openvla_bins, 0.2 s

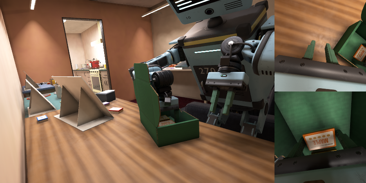R 129 149 699, 11 97 21, -97 16 -21, 90. L 262 58 503, -30 95 -12, -61 -9 79, 30. Base. Camera 321, -11 -97 -21

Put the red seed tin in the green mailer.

125 100 122 128 128 128 209 128 128 128 128 128 128 70 128 128 128
